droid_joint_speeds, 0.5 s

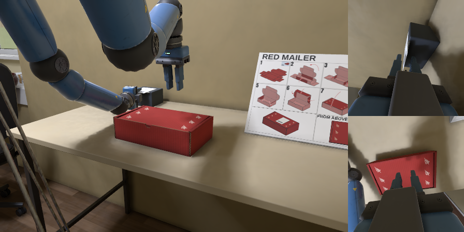R joints -38 34 78 -3 -104 17, 540 131 173, 14 5 -99, 35 -94 0, 26. L joints 22 17 46 -147 -32 61, 633 503 73, 79 62 0, 0 0 -100, 26. Torso joints 706. Base. Camera 20 -483 325, 61 73 -30, 76 -64 0

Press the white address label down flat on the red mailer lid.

[0.00, 0.00, -0.01, 0.00, 0.01, 0.00, 0.72, 0.01, 0.01, -0.02, -0.04, 0.00, 0.04, 0.79, 0.000, 0.000, 0.000, 0.000]
